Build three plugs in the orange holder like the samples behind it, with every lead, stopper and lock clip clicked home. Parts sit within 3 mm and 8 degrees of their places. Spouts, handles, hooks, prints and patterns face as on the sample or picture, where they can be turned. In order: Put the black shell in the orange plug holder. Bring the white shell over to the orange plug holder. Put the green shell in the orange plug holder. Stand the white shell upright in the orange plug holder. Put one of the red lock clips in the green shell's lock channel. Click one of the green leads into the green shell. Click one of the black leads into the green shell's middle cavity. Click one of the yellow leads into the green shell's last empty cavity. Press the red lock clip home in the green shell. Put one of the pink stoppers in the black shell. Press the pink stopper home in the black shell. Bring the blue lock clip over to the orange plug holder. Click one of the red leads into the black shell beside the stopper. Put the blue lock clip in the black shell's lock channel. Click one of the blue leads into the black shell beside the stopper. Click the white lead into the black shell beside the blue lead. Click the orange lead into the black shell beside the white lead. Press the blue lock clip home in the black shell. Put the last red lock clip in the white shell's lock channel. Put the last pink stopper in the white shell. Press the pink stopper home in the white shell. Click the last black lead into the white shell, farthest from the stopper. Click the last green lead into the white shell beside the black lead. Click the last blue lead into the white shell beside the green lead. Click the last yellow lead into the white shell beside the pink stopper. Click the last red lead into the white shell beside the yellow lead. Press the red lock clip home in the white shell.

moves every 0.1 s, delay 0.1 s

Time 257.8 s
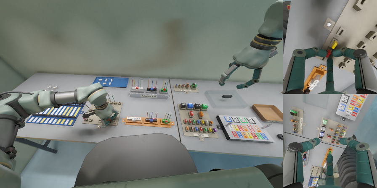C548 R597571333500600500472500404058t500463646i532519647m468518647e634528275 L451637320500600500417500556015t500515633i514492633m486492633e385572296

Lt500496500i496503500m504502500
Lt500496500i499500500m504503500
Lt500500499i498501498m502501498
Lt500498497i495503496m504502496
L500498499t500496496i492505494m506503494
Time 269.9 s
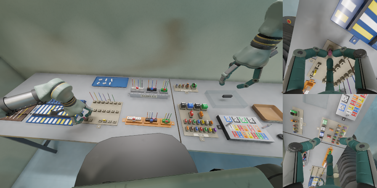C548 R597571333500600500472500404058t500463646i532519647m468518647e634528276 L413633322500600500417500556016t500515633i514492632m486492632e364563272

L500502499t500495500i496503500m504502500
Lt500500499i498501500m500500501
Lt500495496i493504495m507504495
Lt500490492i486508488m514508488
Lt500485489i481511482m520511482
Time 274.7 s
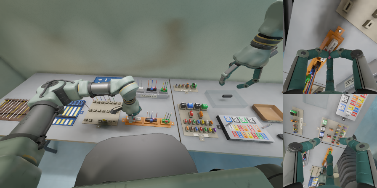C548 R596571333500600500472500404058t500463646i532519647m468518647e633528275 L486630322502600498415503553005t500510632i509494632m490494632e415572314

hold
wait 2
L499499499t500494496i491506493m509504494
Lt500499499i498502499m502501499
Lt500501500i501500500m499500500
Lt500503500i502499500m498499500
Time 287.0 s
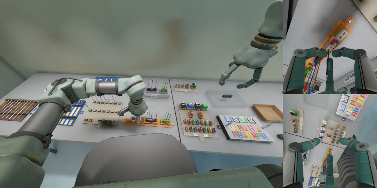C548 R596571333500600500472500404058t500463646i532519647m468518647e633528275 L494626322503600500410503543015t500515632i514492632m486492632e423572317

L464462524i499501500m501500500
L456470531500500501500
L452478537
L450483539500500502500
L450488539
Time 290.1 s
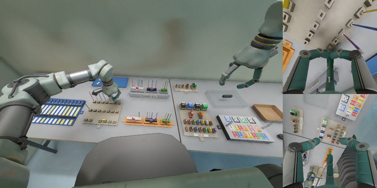C548 R597571333500600500472500404058t500463646i532519647m468518647e633528275 L453629354500600501410500544000t500506632i507497632m494498632e399564308

L505452493
L515452483i473515469
L527463473
L537480463
L543493457
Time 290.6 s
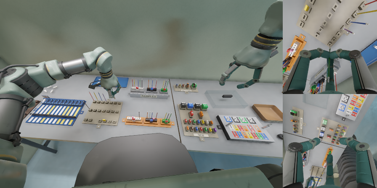C548 R597571333500600500472500404058t500463646i532519647m468518647e634528275 L458612349500600501410500544000t500506632i507497633m494498633e399554309

L546500454
L547504454
L548507457499500500500
L548511462e540519514
L542516471e538522511
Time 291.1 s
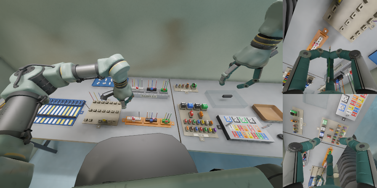C548 R597571333500600500472500404058t500463646i532519647m468518647e633528275 L481612328500600501410499544000t500506632i507497633m494498633e414558316

L534520479m527513469
L519521488
L508517494
L501510498
hold
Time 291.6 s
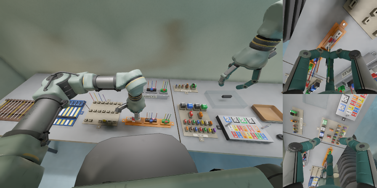C548 R596572333500600500472500404058t500463646i532519647m468518647e633528275 L492621321500600500410499544000t500506632i507497633m494497633e422566318

L499500499
hold
hold
L499499500500500498500
L499500500499500497500
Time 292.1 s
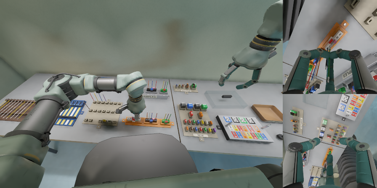C548 R596572333500600500472500404058t500463646i532519647m468518647e633528275 L493622321500600500410500544000t500506632i507497633m494497633e423567317

L498501500499500497500
L499502499
L499503499t500481483i473514468m528512469
L500504499
L499507499
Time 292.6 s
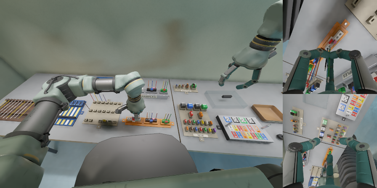C548 R596572333500600500472500404058t500463646i532519647m468518647e633528275 L493623321503600499410503544000t500506632i507496633m494497633e421569317

L499510499
L499514499
L499515499
L499515499
L499514499
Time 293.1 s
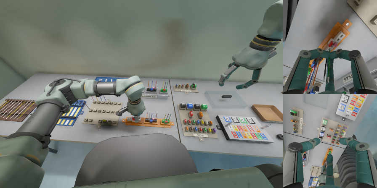C548 R596572333500600500472500404058t500463646i532519647m468518647e633528275 L493629321503600499410503544000t500506632i507496633m494497633e421573316

L499515499
L499516499t500481482i473515470m526515470
L499516499
hold
hold
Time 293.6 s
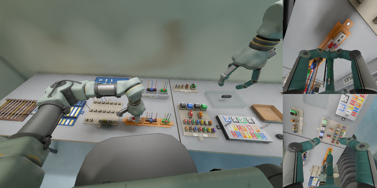C548 R597572334500600500472500404058t500463646i532519647m468518647e633528277 L493630322504600500410503544000t500506631i507496632m494497631e421574317

hold
L498508498
L498501498t500485488i478512480m522512480
L498500498t500495496i491505494m509505494
Lt500501500i500500499m500500499
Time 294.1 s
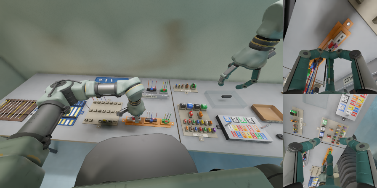C548 R596572334500600500472500404058t500463646i532519647m468518647e633528276 L493630322503600499410503544000t500506631i507497632m494498632e421574316

Lt500502500i501499500m499499500
Lt500504500i503498500m497498500
Lt500505500i504498500m496498500
Lt500506500i505497500m494496500
Lt500504501
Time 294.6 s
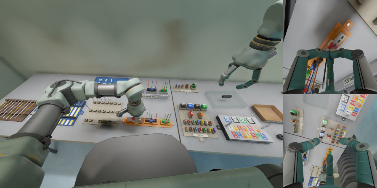C548 R596572333500600500472500404058t500463646i532519647m468518647e633528275 L492630321503600499410503544006t500511631i510495632m491496632e421574316

Lm497498501
Lt500501501i501499501m499499501
L500497499
L500490499
L499480499
L499464499
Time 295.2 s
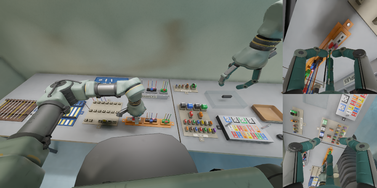C548 R596572333500600500472500404058t500463646i532519647m468518647e633528275 L493630321503600499410503544014t500515632i513493633m487493633e421573316

L498452499
L496451501
L491459503
L476471512
L461480520
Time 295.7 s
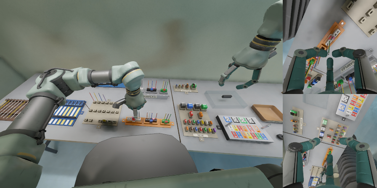C548 R596572333500600500472500404058t500463646i532519647m468518647e633528275 L491611322503600500410503544014t500515632i513492633m487493633e420561318

L448488527
L443493530501500501500
L441497531
L441498531
L441499531500500501500
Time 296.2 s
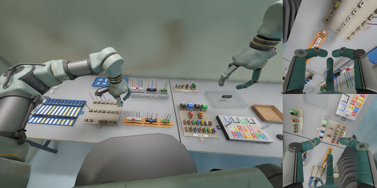C548 R596572333500600500472500404058t500463646i532519647m468518647e634528275 L470606334502600500410502544014t500515632i513492633m487493633e402554311

L441500531
L441501531501500502500
L442504530
L448510527
L457515522
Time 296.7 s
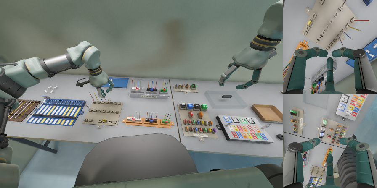C548 R597572333500600500472500404058t500463646i532519647m468518647e634528275 L443607349501600500410501544014t500515632i513492633m487493633e389551302

L471516515
L483514508
L492508503
L497503500
hold
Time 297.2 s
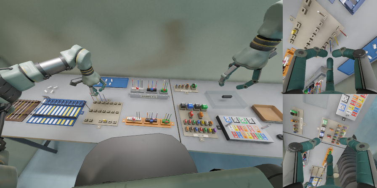C548 R597572333500600500472500404058t500463646i532519647m468518647e634528275 L430613355501600500410500544014t500515632i513492633m487493633e386554300

hold
hold
hold
L501499499
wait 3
L500504500
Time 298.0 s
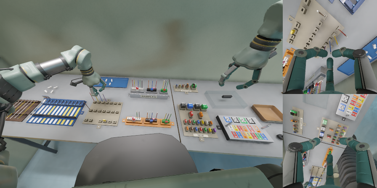C548 R597572333500600500472500404058t500463646i532519647m468518647e634528275 L431614356500600500410500544014t500515632i513492633m487493633e386554300

L500512501500499501500
L500524500
L499532498
L498533497500500500500
L499529497t500496500i496502500m504502500
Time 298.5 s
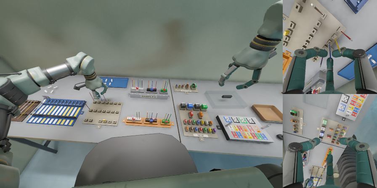C548 R597572333500600500472500404058t500463646i532519647m468518647e634528275 L431623356499600500410499543014t500515632i513492633m487493633e387558300

L499520497t500495500i495503500
L499513498m505502500
Lt500496500i495503500m505502500
Lt500496500i495503500m505503500
L500499499t500496501i495503500m504503500
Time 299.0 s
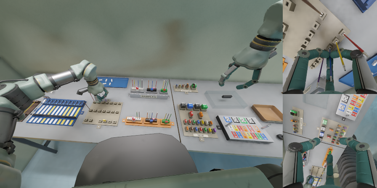C548 R597572333500600500472500404058t500463646i532519647m468518647e634528275 L430631355499600500410499543002t500509632i508496633m492495633e387564300

Lt500497498i495503496m505503496
Lt500489491i485509485m515509485
Lt500482483i477513472m524514473
Lt500481481i474513469m526515469
Lt500481483i475513471m525514471
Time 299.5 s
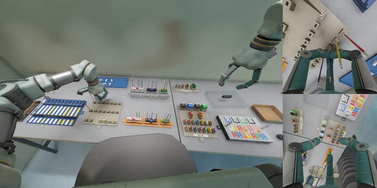C548 R597572333500600500472500404058t500463646i532519647m468518647e634528275 L430631355499600500410499543000t500507632i506498632m494496632e387564300

L499498499
L499492499
L499482499
L500466499
L500454499
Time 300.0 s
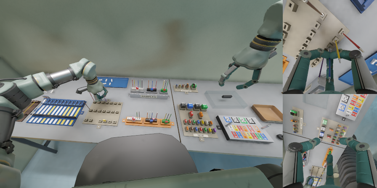C548 R597572333500600500472500404058t500463646i532519647m468518647e634528275 L430627355499600500410499543000t500506632i506497632m494496632e387563300

L502452497
L506457494
L519470487
L533481480
L544488473
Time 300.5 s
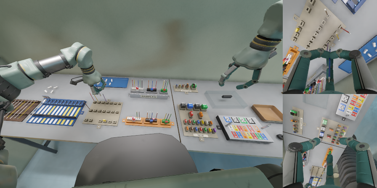C548 R597572333500600500472500404058t500463646i532519647m468518647e634528275 L435609353499600500410499543000t500506632i506497632m494496632e387552300

L550489469
L552490468
L553490467
L553490468
L553490468
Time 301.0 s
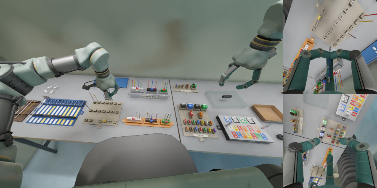C548 R597572333500600500472500404058t500463646i532519647m468518647e634528275 L458605339499600501410499543000t500506632i506497632m494496632e395551306

L553490468i474513471
L552491468
L549495469
L544502472
L532518479
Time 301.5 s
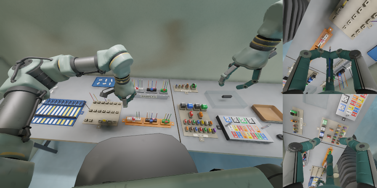C548 R597572333500600500472500404058t500463646i532519647m468518647e633528275 L484602324499600501410499543000t500506632i506497632m494496632e415551316

L520534486e518533505
L508543493
L502543497
L499533499
L499522499
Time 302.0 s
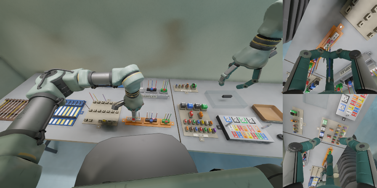C548 R596572333500600500472500404058t500463646i532519647m468518647e633528275 L489617321499600500410499543000t500506632i506497632m494496632e420562317

L499510499
hold
Li474512471
L499499499
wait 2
L499501499499500498500
